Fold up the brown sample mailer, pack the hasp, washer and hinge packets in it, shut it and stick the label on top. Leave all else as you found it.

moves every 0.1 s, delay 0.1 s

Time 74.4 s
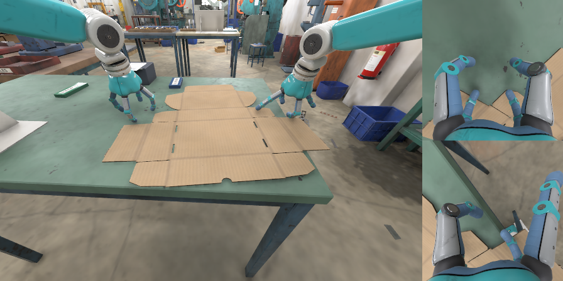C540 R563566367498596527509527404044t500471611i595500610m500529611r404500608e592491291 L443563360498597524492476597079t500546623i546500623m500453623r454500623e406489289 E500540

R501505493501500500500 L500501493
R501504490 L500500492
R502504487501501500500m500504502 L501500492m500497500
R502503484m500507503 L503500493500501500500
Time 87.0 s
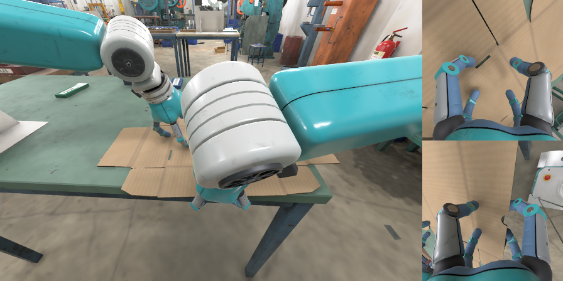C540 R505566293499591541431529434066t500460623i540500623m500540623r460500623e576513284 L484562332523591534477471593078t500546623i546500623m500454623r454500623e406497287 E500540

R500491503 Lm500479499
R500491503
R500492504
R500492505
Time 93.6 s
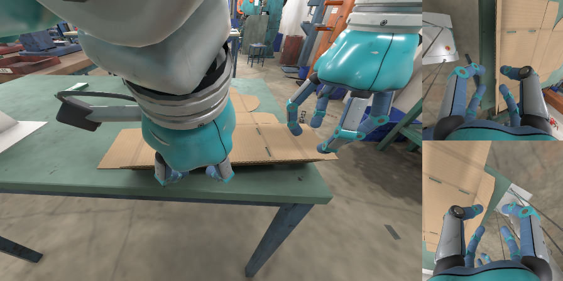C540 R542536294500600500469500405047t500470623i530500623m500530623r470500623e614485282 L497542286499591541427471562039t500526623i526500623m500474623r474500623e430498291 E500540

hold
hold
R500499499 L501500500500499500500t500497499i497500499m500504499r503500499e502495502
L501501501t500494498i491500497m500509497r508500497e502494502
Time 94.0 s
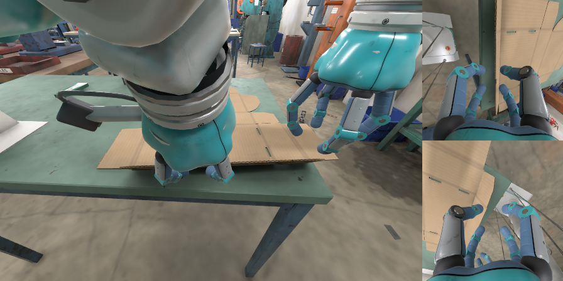C540 R542536293500600500469500405048t500470623i530500623m500531623r470500623e613485282 L497542286499591541427471562039t500526623i526500623m500474623r474500623e430497291 E500540

L501503501500499500500t500498499i497500499m500503499r503500499e502493502
L500505502499499500500t500501501i501500501m500498501r499500501e501494502
L501506504i504500502e500497501
L501508504m500497501
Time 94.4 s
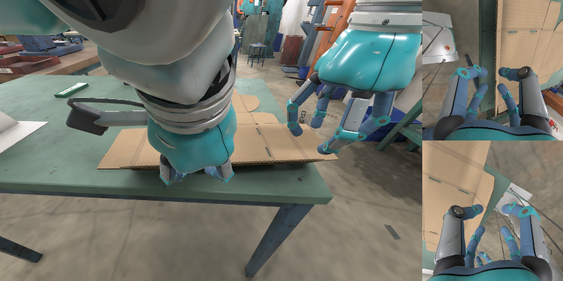C540 R542536293500600500469500405048t500470623i530500623m500531623r470500623e614485282 L497544287498592540426472561034t500524623i523500622m500477623r477500622e430494292 E500540

L501509504500499500500
L500511505
L500514509
L499518512t500499500i499500500
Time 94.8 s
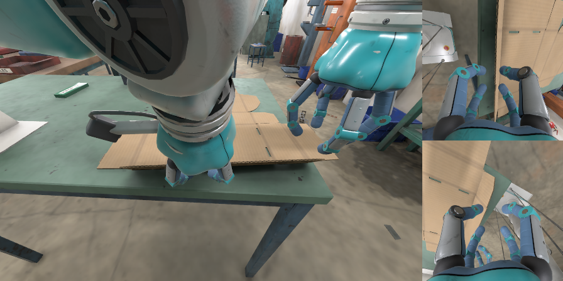C540 R542536293500600500469500405048t500470623i530500623m500531623r470500623e613485282 L498549290498592540425472560037t500525623i525500623m500475623r475500623e429496291 E500540

L499518515t500494498i493500498m500507498r507500498
L499516515t500498500i498500500m500502500r502500500
L499509510t500494498i491500497m500509497r509500497
Lt500501501i502500501m500499501r499500501
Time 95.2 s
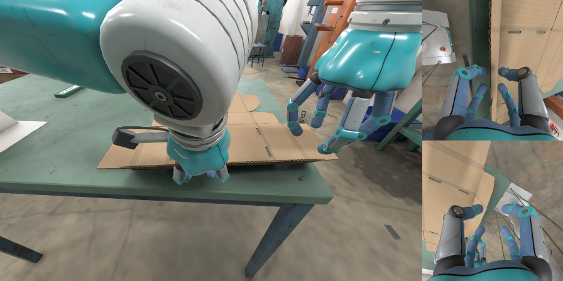C540 R542536293500600500469500405048t500470623i530500623m500531623r470500623e613485282 L497557296497592540425472560030t500522623i521500622m500478622r479500622e428498290 E500540

Li502500501
Lt500498501i499500502m500501502r500500502
Lt500496501i496500501m500503501r503500501
Lt500495500i495500500m500505500r505500500
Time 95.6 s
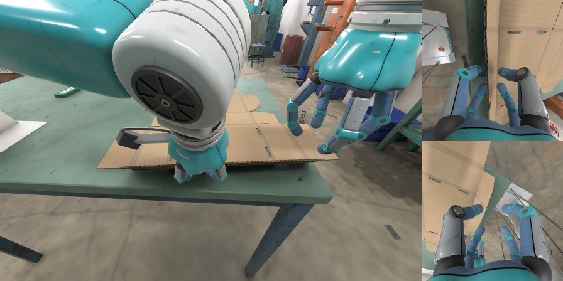C540 R542536293500600500469500405048t500470623i530500623m500531623r470500623e613485282 L497557296498592540425472560028t500520623i521500624m500479623r479500623e428498290 E500540

Lt500494500i494500500m500506500r506500500
Lt500494500i494500500m500506500r506500500
Lt500494500i494500500m500506500r505500500
Lt500494500i494500500m500506500r506500500
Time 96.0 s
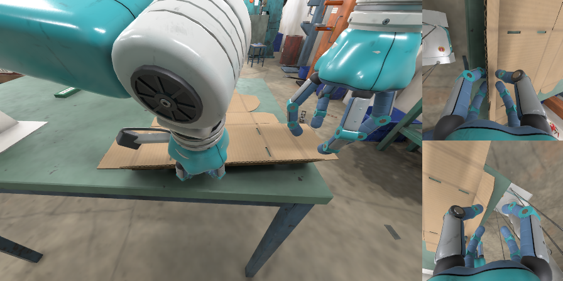C540 R542536293500600500469500405048t500470623i530500623m500531623r470500623e613485282 L497557296498592540425472560015t500514624i514500624m500485624r485500624e428498290 E500540

Lt500494499i493500499m500506499r506500499
Lt500494499i493500499m500506499r506500499
Lt500499499i498500499m500502499r506500499
Lt500495497i491500495m500508496r507500496
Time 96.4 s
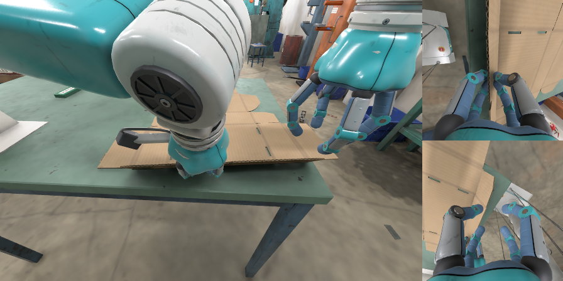C540 R542536293500600500469500405048t500470623i530500623m500531623r470500623e614485282 L497557296498592540425472560006t500509624i510500625m500489624r491500624e428498290 E500540

Lt500485490i477500484m500522485r521500486
Lt500476482i466500471m500533472r531500473
L500499499t500475480i464500467m500535468r534500468
Lm500534470
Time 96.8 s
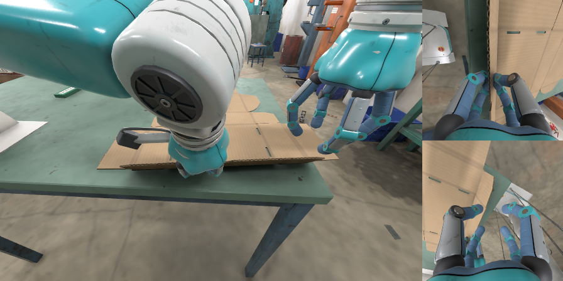C540 R542536293500600500469500405048t500470623i530500623m500531623r470500623e614485282 L497557297498592540425472560001t500506622i508500623m500492622r492500623e428498290 E500540

Lt500477482i466500469
Lm500533471r534500469
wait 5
R517497530495506513500t500499500i502500500m500501500r498500500 L500494499
R534496561491511527500 L500489499
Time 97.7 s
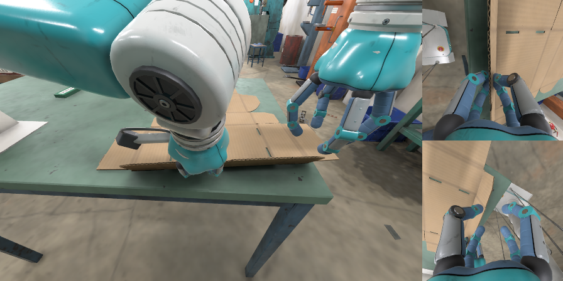C540 R542536294497600499469498405048t500470623i530500623m500531623r470500623e618485280 L497557296498592540425472560000t500506622i508500623m500492622r492500623e428498290 E500540

R542497569490513531500 L502489500
R536498564491513530500 L500492499
R527498556493511527500 L496495494500501500500
R522499549494510523500 L494497487500503500500
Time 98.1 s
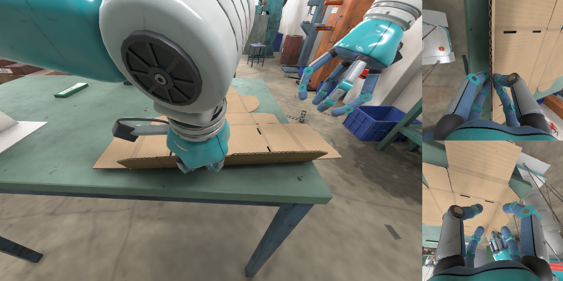C540 R556534323453588489459468415049t500469623i532500623m500531623r468500623e625490272 L497553296498592540425472560000t500506622i507500622m500493622r492500622e427496291 E500540

R518500540495508519500 L491498479500504501500
R513500533496507515500 L488498475500505500500
R506499524497505510500 L491496483500503498500i466500470r534500468
R501502517498503506500 L496492494500501497500
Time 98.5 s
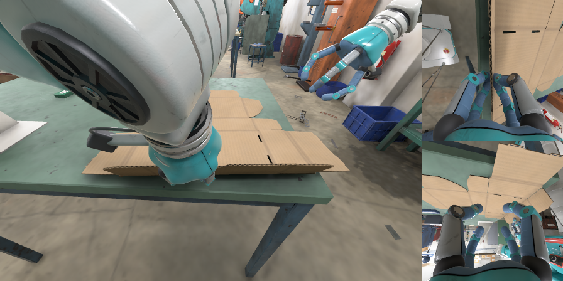C540 R562534340430571490461451422049t500469623i532500623m500531623r468500623e617495277 L493553288501592540429472565000t500506622i507500622m500493622r492500622e424497290 E500540

R496516509 L498490498499500497500
R490531503 L498490499500500497500
R486544499 L499491499500500496500
R485547497 L499491500500500496500
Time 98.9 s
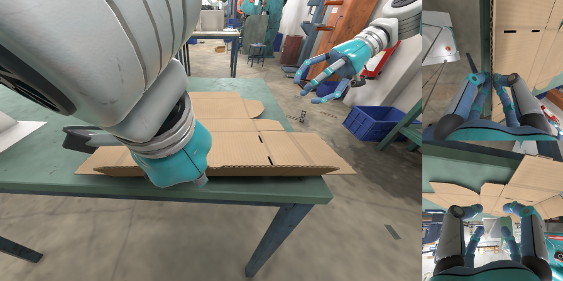C540 R560543344427568490462448423049t500469623i532500623m500531623r468500623e610501279 L492549287505592540428476565000t500506622i507500622m500492622r493500622e421496290 E500540

R488539497 L499494499500500497500
R492527498
R495518498 L500498499
R496512499
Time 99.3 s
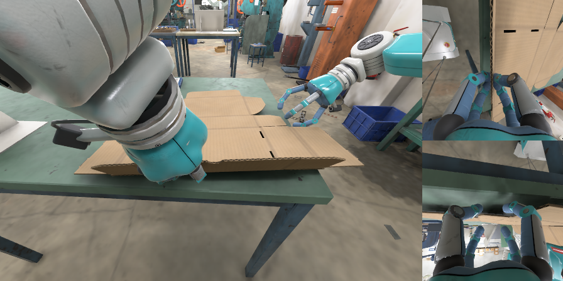C540 R555559344427568490462448423049t500469623i532500623m500531623r468500623e604507279 L492548287508591540427478565000t500506622i507500622m500492622r493500622e419496290 E500540

R491505500e495499503
R485503499t500497500
R482502499t500496501
R481502498t500495501 Lt500477483m499532472r534501467
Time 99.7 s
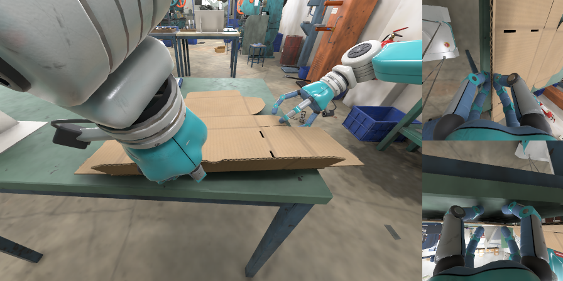C540 R551561344428568490462449423046t500472622i529500622m500531623r468500623e602507281 L492548287508591540427478565000t500506622i507500622m500492622r493500622e419496290 E500540

R481502498t500494501i503500501
R482502498t500494502i504500501 L500500500
R488502498t500493502 L501508500500500502500
R495502498t500493502i505500501 L502516500500500504500
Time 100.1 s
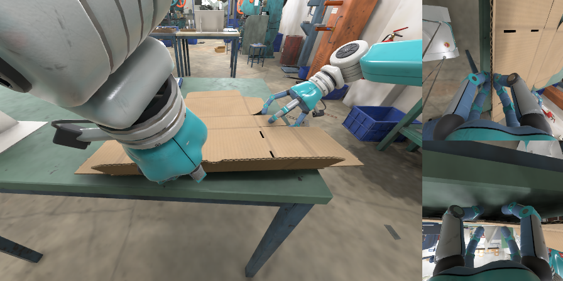C540 R544561344428568491462449423047t500471622i530500622m500531623r468500623e599508281 L492548287508591540427478565001t500506622i507500622m500492622r493500622e420496290 E500540

Rt500492502 L503517499500500505500
Ri505500502 L502515500500500504500
Rt500491502 L501511500500500503500
Rt500491503i506500502 L501507500500500503500t500482487i473501479m499526480r528501476
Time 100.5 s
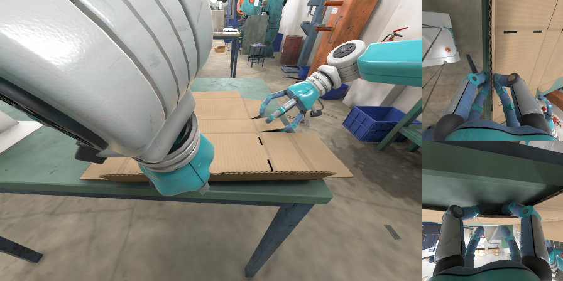C540 R544561344428568491462449423047t500471622i530500623m500531623r468500623e599508281 L493556287502592540429473565000t500506622i507500622m500492622r493500622e423499290 E500540

Rt500491503 Lt500494497i490500495m500510495r511500494
Rt500490503 L500501500t500501500i501500500m500499500r499500500
Ri506500501 Lt500502500i502500500m500498500r498500500
Ri506500501 Lt500503500i503500500m500497500r497500500
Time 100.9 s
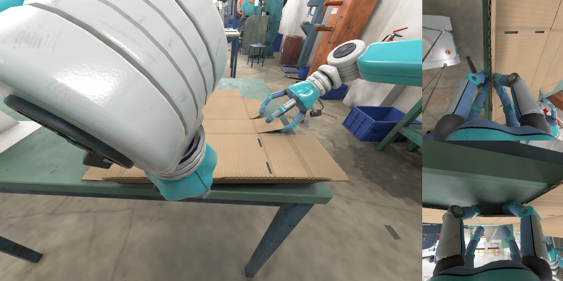C540 R543561344428568491462449423048t500470623i531500623m500531623r468500623e599508281 L493557287500592540429471565004t500508623i509500623m500491623r491500623e425500290 E500540

Rt500490502 Lt500504500i503500500m500496500r496500500
Ri506500501 Lt500512500i512500500m500488500r488500500
Rt500489502 Lt500514500i513500499m500487500r486500500
Lt500509501i509500500m500491501r491500501
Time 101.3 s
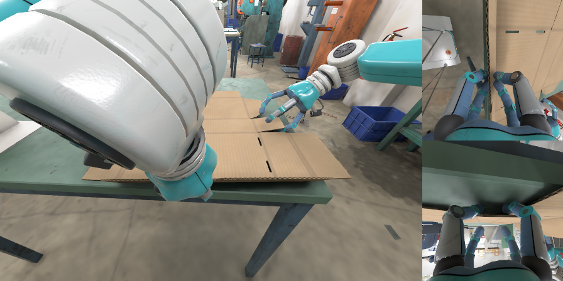C540 R543561344428568491462449423048t500470623i531500623m500531623r468500623e600508281 L493557287500592540429471565018t500516622i515500623m500484622r485500622e425500290 E500540

Lt500503501m500496501
Rt500488502i506500501 Li500500501
Lm500501500
Li499500500
Rt500488502
Ri506500500
Rt500488502
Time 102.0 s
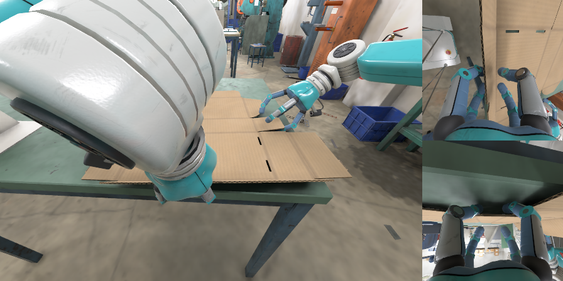C540 R543560344427568491462449423049t500469623i533500623m500531623r468500623e600508281 L493557287500592540429471565029t500521623i521500623m500479623r478500623e425500290 E500540

Rt500487502
hold
Ri505500501
hold
Ri504500501
Rt500488501
L500500501
hold
Rt500489502i503500501
Rt500499501i497500500m500496499r505500499
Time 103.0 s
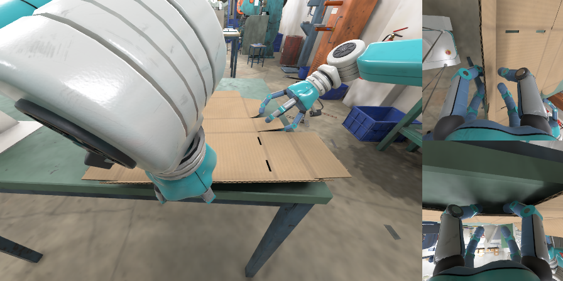C540 R543560344427568490462449423050t500468622i533500623m500531623r468500623e599508281 L493557288500592540429471565029t500521623i521500623m500479623r478500623e425500290 E500540

Rt500506499i489500497m500489497r512500497
Rt500511497i482500494m500483494r518500494 L500495503493500500500t500504500i504500500m500496500r497500500
Rt500508498i487500496m500488496r512500496 L500487509480500500500
Rt500493503i507500503m500509503r491500503 L500476509478500500500t500507500i508500500m500492500r493500500
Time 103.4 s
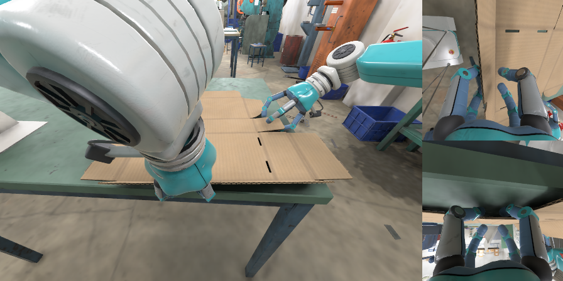C540 R543562344428568490462449423028t500477620i519500619m500518618r482500619e599508281 L493555289499596527429480568034t500524623i524500623m500476623r477500623e422497290 E500540

Rr486500504 L501466501488500499500t500514500i516500500m500486500r486500500
Rt500489503i512500504 L501474496t500521500i522500500m500479500r479500500
Rt500489502i507500501 Lt500519500i519500500m500479500r480500500
Rt500490502i506500501 Lm500484499
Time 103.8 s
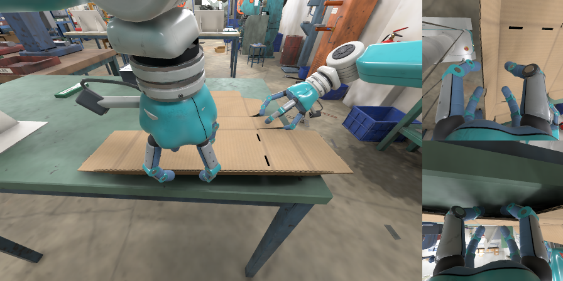C540 R543561344427568490462448423045t500473622i528500623m500531623r469500623e599508281 L493546289500599517429488570071t500543624i542500624m500458624r459500624e421492292 E500540

R500499500500500500500t500489502i506500501 L500499500m500493499
Rt500489503i507500501
Rt500489503 Lm500501500
Ri505500501
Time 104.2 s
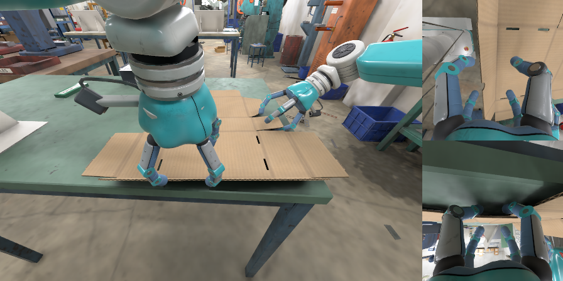C540 R543560344427568490462448423049t500469623i532500623m500532623r469500623e599508281 L493546289500599517429488570083t500548624i547500623m500452623r453500624e421492292 E500540

hold
hold
R502503500t500490502 L499496509497500500500
R503506500499500499500 L496491523492500500500
R503507500 L493490538489500500500
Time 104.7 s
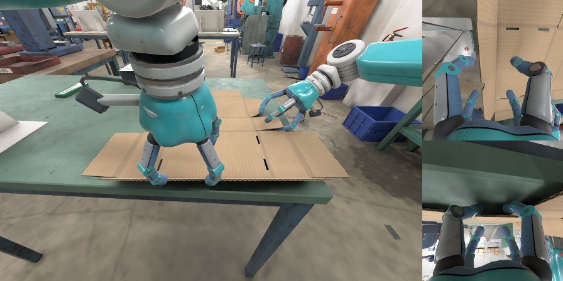C540 R543560344427568490462448423049t500469623i533500623m500532623r469500623e599508282 L492545292500599514429491570082t500548624i547500623m500452623r452500624e419491292 E500540

L491494549489500500500
Ri503500501 L493505554492500500500
L496517553
Rt500488502i503500501 L499528546
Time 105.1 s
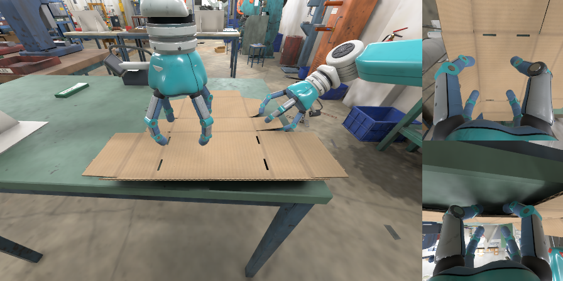C540 R543561345427568490462448423049t500470623i532500623m500532623r469500623e599508282 L489545312500600500429500571082t500548624i548500623m500452623r452500624e420489293 E500540

L500537536
Ri503500501 L501537523
L501531510
Rt500487502 L501525502
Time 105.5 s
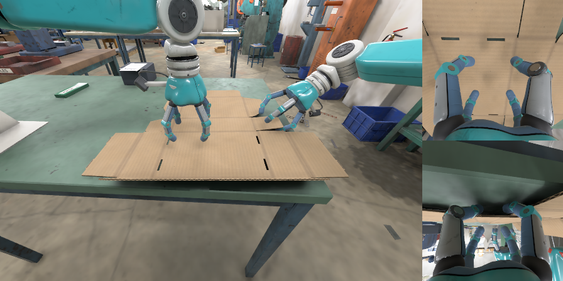C540 R543561344427568490462448423048t500470623i532500623m500532623r469500623e599508282 L489560326501600499429501571082t500548624i548500623m500452623r452500624e426496291 E500540

L500522499
Rt500486501 L501514499
Ri503500501 L500510499500500501500
R503506500
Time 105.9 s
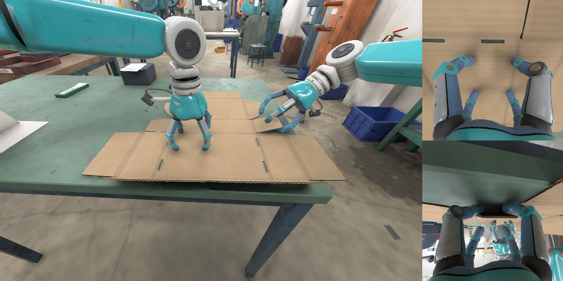C540 R543561345427568490462449423049t500469623i532500623m500532623r469500623e598508282 L490565326501600500429501571082t500548624i548500623m500452623r453500623e427498291 E500540

hold
Ri502500501m500499500 Li499500501
R503505499499501498500t500497501i498500500m500497499r501500500 L499510500500501501500m500500501
R503503498499501497500t500510498i482500494m500481494r517500495 L499510501500502501500
R502499497499501495500t500521492i468500484m500468484r531500485 L498511502
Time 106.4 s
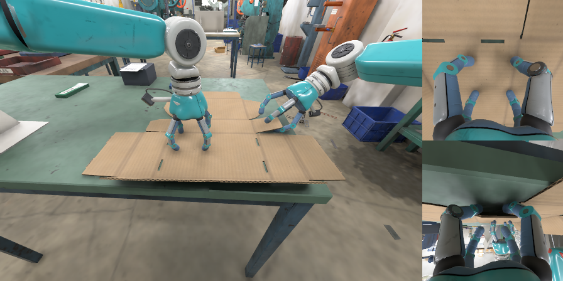C540 R543561344428569490461449423048t500469622i531500623m500530623r469500623e599508282 L490565326501600500430501571082t500548624i548500623m500452623r453500623e427498291 E500540

R498493497500502493500t500525488i464500478m500465479r536500479
R491485500501505491500t500515493i479500488m500481489r520500489 Li497500501m500501501r497500501
R486481503501508488500t500486507i520500509m500521510r479500511 Lt500500499
R485482503501509488500t500481509i524500510m500526511r474500512 Lr496500501
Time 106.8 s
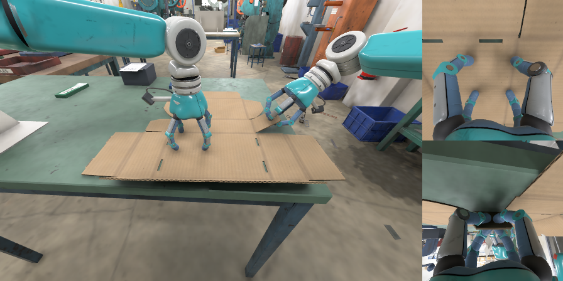C540 R541558343436577494452454425008t500487616i511500615m500508614r493500613e604504282 L490565327501600499430501572083t500548623i549500623m500452623r454500623e427498291 E500540

R487488503501506491500t500480508i528500509 Li496500501
Rt500492503i520500504m500510503r489500503 Lm500502501
Ri504500500m500500499r499500499 Lr495500501
R500499501t500502500i494500499 L498511500i495500501
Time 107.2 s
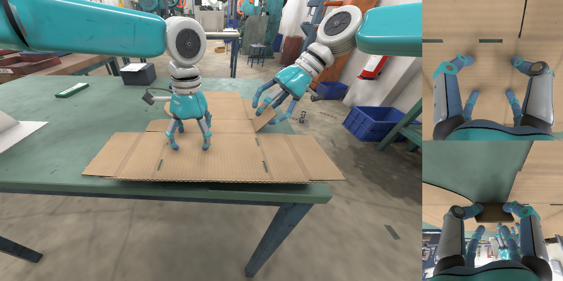C540 R537554343445583499442461429050t500468624i537500625m500531624r470500624e604501283 L490565327501600499430501572083t500548623i549500623m500452623r454500623e427498291 E500540

R500500501500500500500t500503499i490500498m500497499r502500499 L500500501500500500500r494500501
Rt500503499r501500500
Rt500503499 Lt500500501r495500501
Rt500503499 Li499500501m500499500
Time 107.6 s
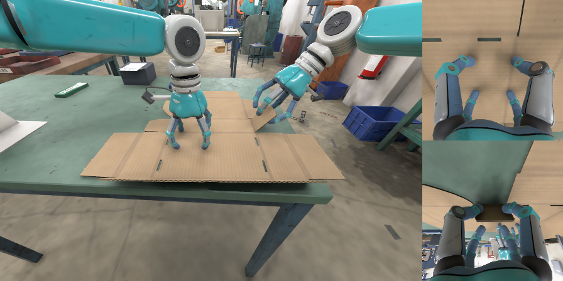C540 R537554343445583499442461429045t500470624i530500624m500528623r472500623e604501282 L490565326501600499430502572081t500548623i547500623m500453624r451500623e427497290 E500540

Rt500503499i498500499 Li499500500r498500500
Rt500503499i498500499
R499498499i498500499 Li501500500r499500500
R491494499500502496500 L499505498r499500500
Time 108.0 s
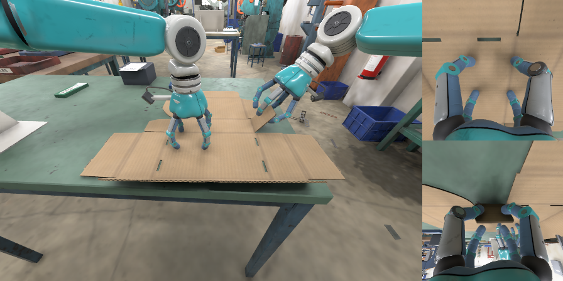C540 R537554343445583499442461429043t500472623i528500623m500528623r472500623e604501282 L490565327501600499430501572082t500548624i547500623m500453624r451500623e427497291 E500540

R480489500500503491500t500502499i498500500 L498511497501501501500
R471492500500502487500 L498512496r500500499
R467499501500501486500 Lr501500500
R469507501500501487500
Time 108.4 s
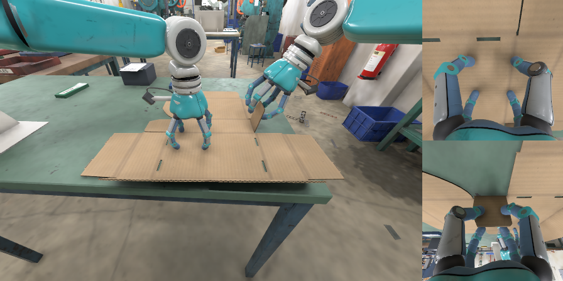C540 R528552343457590501435470431041t500473622i528500623m500528623r472500623e594496289 L490565327501600500431501572082t500548624i547500623m500453623r450500623e427498291 E500540

R474512501500500490500t500499501 L497512496
R480514500500500493500
R486514500500500495500 Lr502500500
R491512500500500497500 Lt500500499
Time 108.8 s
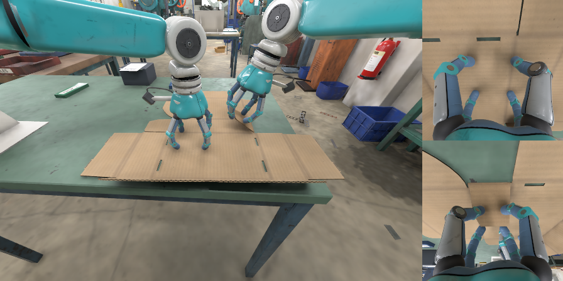C540 R519558344470595500431479431042t500473623i527500623m500528623r472500623e582496291 L490565327501600500431501572082t500548624i547500623m500453623r450500623e427498291 E500540

R494509501500500498500 Lr503500501
R497505500
Ri501500500 Li501500502
Lr504500501
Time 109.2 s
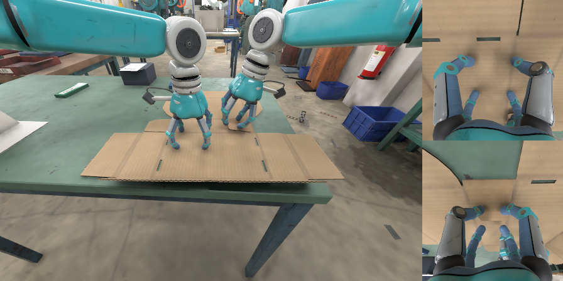C540 R516561344472596500430480431042t500472623i526500623m500528623r472500623e579497291 L490565327501600500431501572082t500548623i547500622m500453623r450500623e427498291 E500540

Lt500500501
Rt500499500
Lr505500501
Lm500499501
hold
Lr506500500
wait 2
Li502500502r506500500
Lr506500500
Lr506500500
hold
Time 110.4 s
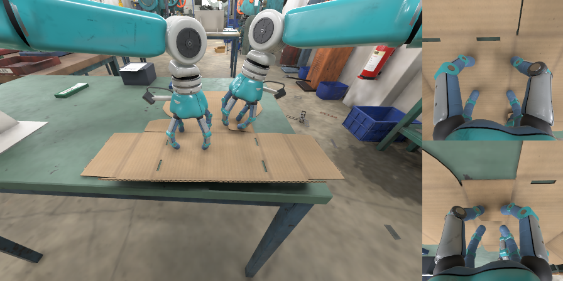C540 R517561344472596501430480431042t500472623i527500623m500528623r472500623e579497291 L490565327501600499431501572082t500548624i547500623m500453623r452500623e428498291 E500540

hold
Rt500499500 Lm500498501
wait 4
Li503500501
hold
hold
R502495501500500501500 Lr505500501
R506490501500500502500
R510486500500500502500
